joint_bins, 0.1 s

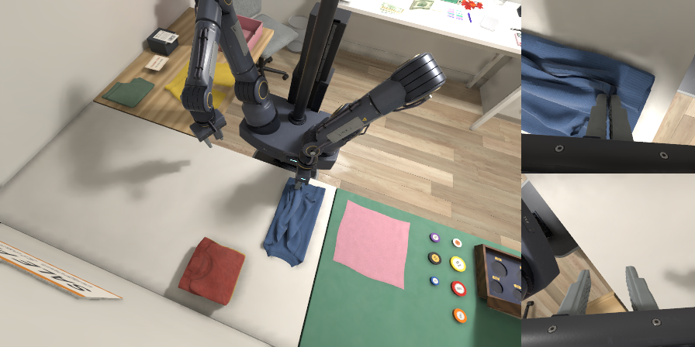R joints 7 4 12 115 -18 70 -49, 330 -229 149, -12 6 -99, 88 -46 -14, 40. L joints -17 21 13 137 -56 36 -3, 315 115 36, 20 4 -98, -96 -19 -20, 3. Torso joints 418. Base. Camera 770 96 864, -47 -14 -87, -39 92 6

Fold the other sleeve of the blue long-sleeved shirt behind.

128 128 128 128 128 128 128 94 127 130 127 129 124 126 132 3 128 128 128 128
